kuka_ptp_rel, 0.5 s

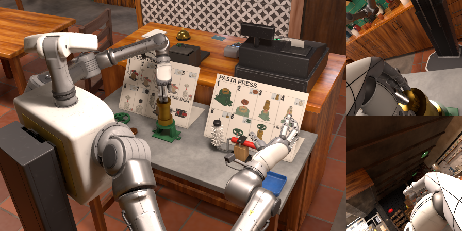R joints -33 53 37 127 -114 1 -109, 453 -436 447, 79 62 2, 55 -72 43, 104, tips 9 -10 133, 25 112 135, 7 113 135, -11 113 131. L joints 61 46 -44 80 110 -101 -86, 636 218 216, 2 -1 -100, 68 74 0, 33, tips 14 -26 134, 26 -75 135, 7 -74 134, -11 -46 60. Torso joints 809. Base. Camera -428 -936 1174, 58 59 -56, 69 -72 -6

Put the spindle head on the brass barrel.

R: PTP_REL {A1 -0.21, A2 0.05, A3 -0.28, A4 -0.08, A5 -0.11, A6 -0.46, A7 -0.03}
L: PTP_REL {A1 8.50, A2 -0.75, A3 -14.31, A4 -5.14, A5 5.82, A6 -2.70, A7 -18.42}
L: GRIP(35.0)
L: SET_thumb({thumb_x -0.1, thumb_y 17.5, thumb_z 4.0})
L: SET_index({index_x 1.1, index_y -8.7, index_z 1.8})
L: SET_middle({middle_x 0.1, middle_y -8.0, middle_z 2.2})
SET_torso({t1 1.9})
SET_base({forward -0.1, left 0.0, turn_left 0.05})
